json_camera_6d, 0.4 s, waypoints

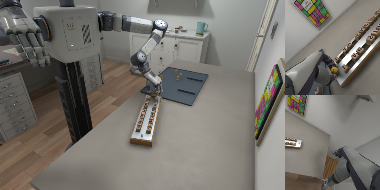R -312 -110 528, -1 86 50, 73 35 -59, 96, tips 15 -12 123, 21 106 124, 4 106 125, -13 107 122, -28 104 102. L 63 -3 1044, -1 86 51, -89 -23 39, 18, tips 15 -30 124, 23 -64 125, 6 -63 125, -10 -43 56, -22 -42 51. Base. Camera 1434, 1 -86 -50
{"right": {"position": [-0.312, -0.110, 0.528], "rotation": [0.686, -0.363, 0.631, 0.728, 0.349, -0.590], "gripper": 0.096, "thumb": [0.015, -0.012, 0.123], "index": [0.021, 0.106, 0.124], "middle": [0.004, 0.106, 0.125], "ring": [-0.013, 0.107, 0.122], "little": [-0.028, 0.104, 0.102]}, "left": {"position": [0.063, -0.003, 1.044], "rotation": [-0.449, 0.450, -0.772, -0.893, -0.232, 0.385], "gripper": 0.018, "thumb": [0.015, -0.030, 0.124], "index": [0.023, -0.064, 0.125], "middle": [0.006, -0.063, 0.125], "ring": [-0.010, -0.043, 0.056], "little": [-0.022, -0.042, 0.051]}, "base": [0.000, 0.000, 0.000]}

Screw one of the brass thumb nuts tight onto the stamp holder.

{"right": {"position": [-0.312, -0.110, 0.528], "rotation": [0.686, -0.363, 0.631, 0.728, 0.349, -0.590], "gripper": 0.096, "thumb": [0.015, -0.012, 0.123], "index": [0.021, 0.106, 0.124], "middle": [0.004, 0.106, 0.125], "ring": [-0.013, 0.107, 0.122], "little": [-0.028, 0.104, 0.102]}, "left": {"position": [0.063, -0.004, 1.043], "rotation": [-0.397, 0.460, -0.795, -0.918, -0.204, 0.340], "gripper": 0.004, "thumb": [0.016, -0.032, 0.123], "index": [0.023, -0.063, 0.125], "middle": [0.006, -0.062, 0.124], "ring": [-0.010, -0.043, 0.056], "little": [-0.021, -0.042, 0.051]}, "base": [0.000, 0.000, 0.000]}
